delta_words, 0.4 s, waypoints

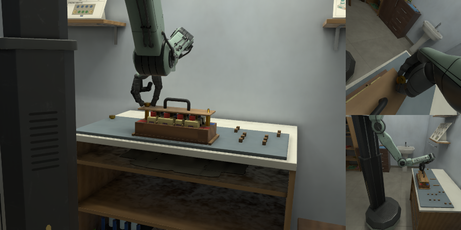R -91 195 1254, 0 100 0, -100 0 1, 22, tips 19 33 149, 31 75 150, 8 75 150, -13 48 79. Base. Camera 327, 1 19 98, 100 -3 0

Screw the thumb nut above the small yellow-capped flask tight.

R left 1 close 17t502516495i499492498m500495498r500500497 B500500500
